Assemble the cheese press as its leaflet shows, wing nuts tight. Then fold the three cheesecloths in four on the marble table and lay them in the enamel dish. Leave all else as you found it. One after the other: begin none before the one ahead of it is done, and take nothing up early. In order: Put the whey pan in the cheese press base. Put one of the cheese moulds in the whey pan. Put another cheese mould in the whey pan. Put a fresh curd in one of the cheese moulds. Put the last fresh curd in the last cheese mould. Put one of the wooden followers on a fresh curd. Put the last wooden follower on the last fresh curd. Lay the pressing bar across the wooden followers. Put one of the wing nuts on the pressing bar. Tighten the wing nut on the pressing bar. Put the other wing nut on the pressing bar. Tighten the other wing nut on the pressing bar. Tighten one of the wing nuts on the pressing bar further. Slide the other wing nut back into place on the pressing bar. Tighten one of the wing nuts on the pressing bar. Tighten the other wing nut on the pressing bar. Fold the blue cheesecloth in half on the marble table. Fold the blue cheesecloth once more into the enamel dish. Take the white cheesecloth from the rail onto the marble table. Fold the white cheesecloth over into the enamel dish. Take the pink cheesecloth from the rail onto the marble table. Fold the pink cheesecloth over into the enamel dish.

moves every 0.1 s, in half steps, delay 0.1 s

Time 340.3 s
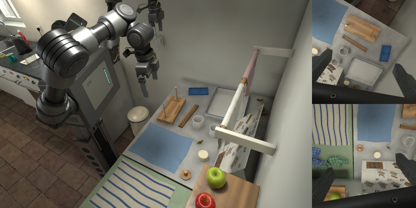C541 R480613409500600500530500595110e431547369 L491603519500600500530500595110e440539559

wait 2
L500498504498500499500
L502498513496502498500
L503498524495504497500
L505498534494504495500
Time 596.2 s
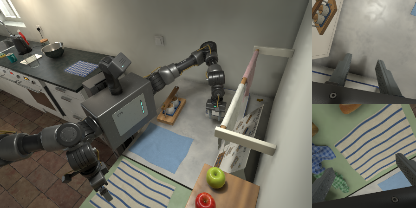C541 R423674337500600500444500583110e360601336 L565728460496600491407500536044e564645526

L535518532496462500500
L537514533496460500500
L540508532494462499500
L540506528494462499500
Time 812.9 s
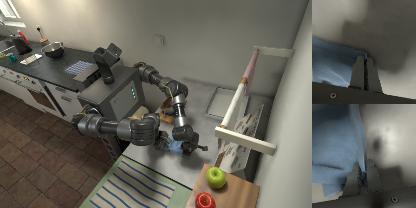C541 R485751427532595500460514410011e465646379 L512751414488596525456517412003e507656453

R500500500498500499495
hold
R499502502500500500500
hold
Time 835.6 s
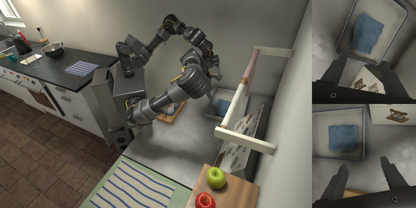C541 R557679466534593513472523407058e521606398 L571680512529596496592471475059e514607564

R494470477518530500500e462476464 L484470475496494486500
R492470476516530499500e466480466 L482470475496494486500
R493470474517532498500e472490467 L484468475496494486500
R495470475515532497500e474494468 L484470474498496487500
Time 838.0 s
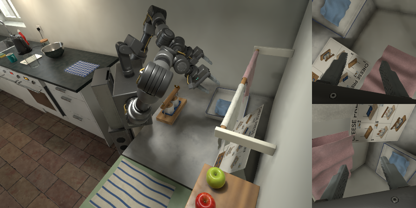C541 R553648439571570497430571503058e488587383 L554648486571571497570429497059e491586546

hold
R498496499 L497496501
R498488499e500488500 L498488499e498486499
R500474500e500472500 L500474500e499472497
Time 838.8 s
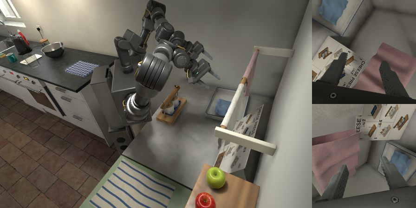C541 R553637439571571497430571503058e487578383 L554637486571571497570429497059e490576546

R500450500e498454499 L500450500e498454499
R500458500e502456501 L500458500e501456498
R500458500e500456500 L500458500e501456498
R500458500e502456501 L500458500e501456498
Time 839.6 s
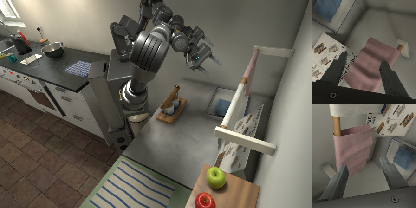C541 R552619438571570497430571503058e487560383 L554619486571571497571429497059e490558546

R500458500e502456501 L499458502e501456498
R500464500e504456500 L497464501e503458499
R500474500e504464500 L500476500e504466497
L500490500e504482497
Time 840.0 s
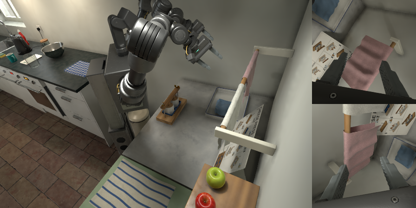C541 R552611439571570497430571503058e487551383 L554611486571571497570429497059e490550546

Le501496498
hold
hold
hold
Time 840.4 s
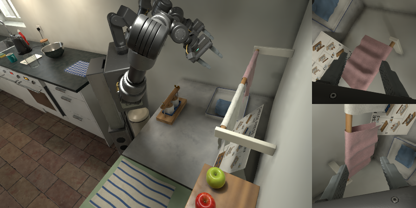C541 R553611439571571497430571503058e488551383 L554611486571571497571429497059e491549546

hold
L500498500 B500500496
B500500485
B500500470
R497500496 B500500454
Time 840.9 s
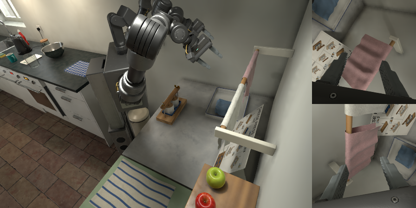C541 R552611437571571496430571504058e486550383 L554611485571571496570429496059e491549545

R497500494 L497498494 B500500442
L497498494 B500500432
R497498496 B500500425
L498500499 B500500422
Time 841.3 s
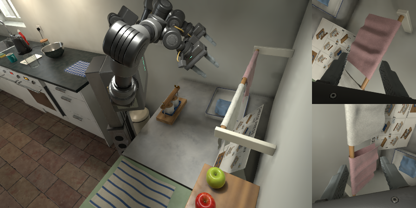C541 R541611415569571484431571517058e463551373 L552611462569571483569429484059e502549531

L500500500 B500500423
B500500428
B500500433
B500500444
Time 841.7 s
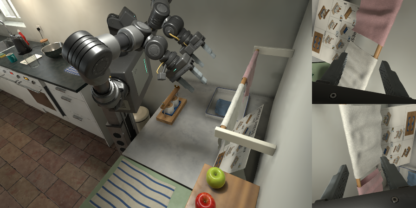C541 R523611393564571469437571531058e438551368 L543611436564571469564429469059e509549514

B500500457
B500500471
R503500504 L503500506
R504500505
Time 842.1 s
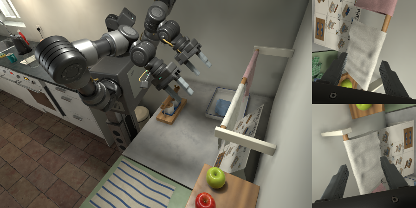C541 R512611383560570463440571537058e428551368 L537611423560571462560429463059e511549507

hold
hold
hold
hold
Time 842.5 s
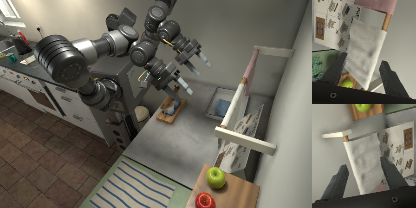C541 R512611384560571462440571538058e428551368 L537611424560571462560429462059e512549507

R505500494502500501500 L506500497502500501500
R519500490503500504500 L520500492503500504500
R537502481503500506500 L541502486503500506500
R553504472506500510500 L559504479506500510500
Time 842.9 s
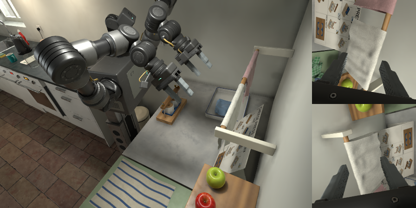C541 R514611382559572463439570538058e431552367 L539611423559572463561430462059e514550506

R566504460507500513500 L574504476507500513500
R571506456507500513500 L578504471507500513500
R564510459506500510500e548514498 L574508471506500510500
R556516466505500507500e543514500 L563514475507500508500
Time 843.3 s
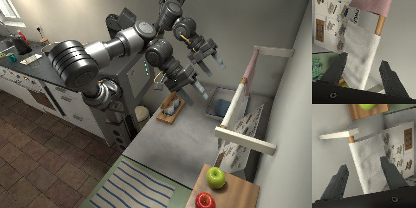C541 R527612374552578467434562542058e441555365 L554612418552578467566438458059e519556501

R543520475504500505500 L546522481
R531528480 L533528484501500503500
R524530485 L525530486
R519528490 L518528487
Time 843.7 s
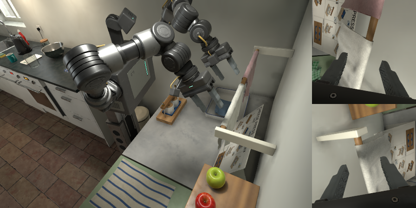C541 R535617369550581469431559543058e447559363 L563617414549581469569441457059e522562496

R513520493 L513522493
R506512497 L506514497
L503506499
R500500500
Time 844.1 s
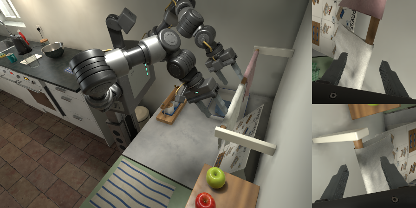C541 R538621368550581469432559543058e449560362 L566621412549581469569441457059e524564495

hold
R500500500
hold
hold
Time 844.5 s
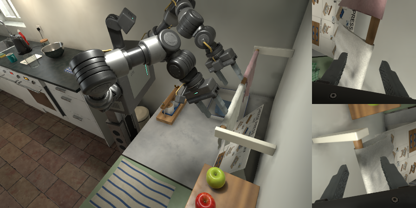C541 R538621368550581469432559543058e449561362 L566621412550581468568441457059e524564495

R503502499 L503502499
R505506498 L506504497
R511510497 L510510494
R514514494 L514514491
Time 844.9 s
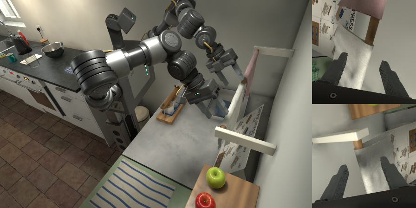C541 R539622367550581469432559543058e450561362 L567622411550581468568441457059e524564494

R516516491 L516518491e501508489
R516518491 L516518491
R515518492 L514518491
R513518493 L511518492
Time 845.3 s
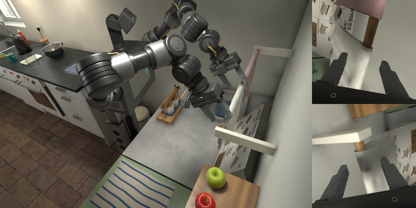C541 R542626365550581469432559543058e453563361 L570626409549581469569441457059e525567492

R513518493 L512518495
R513518493 L512518495
R510516494 L510516494
R506512497 L507512495
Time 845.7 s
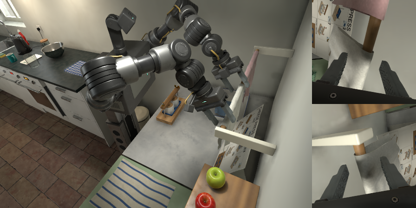C541 R544629364550581469432559543058e455566360 L572629408550581469569441457059e527569490

R504508497 L505508496
hold
hold
hold
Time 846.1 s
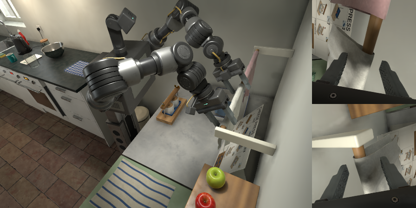C541 R545631364550581469432559543058e456566360 L573630407550581468568441457059e527570490

hold
R500500500500500500497 L500500500500500500497
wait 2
R500500500500500500497
hold
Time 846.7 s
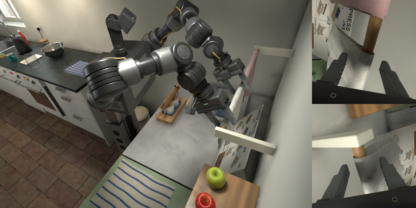C541 R545631363550581469432559543052e456566360 L573630407550581469568441457056e527570490

R500500500500500500497 L501500503500500500497
hold
R499500502500500500497 L500500500500500500497
hold
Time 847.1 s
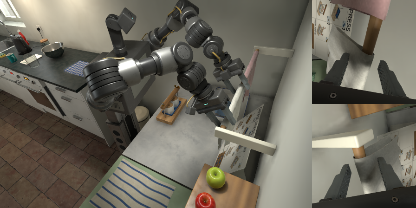C541 R545631363550581469432559543046e456566360 L573630407550581469568441457050e527570490

L500500500500500500497
R500498500
L499498502500500500497
R502498501500500500497
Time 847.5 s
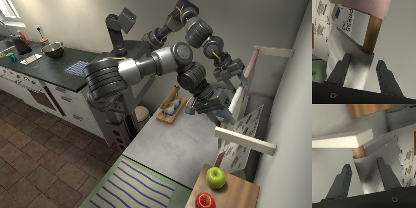C541 R545631364550581469432559543046e456566360 L573631407550581469568441457044e527570490

R500500500 L500500500500500500497
R500500500500500500497 L500500500
L500500500500500500497
R500500500500500500497
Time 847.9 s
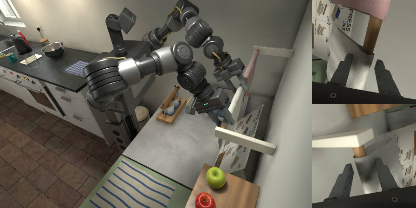C541 R545630363550581469432559543040e456566360 L573630407550581469568441457038e527570490

R499500502 L500500500500500500497
R499500502500500500497
L499500502500500500497
R500500500500500500496
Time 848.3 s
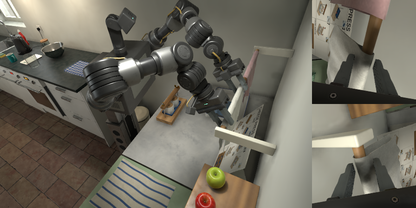C541 R545631364550581469432559543034e456566360 L573630407550581469568441457032e527570490

hold
hold
R500498500500500500497 L500500500500500500497
hold
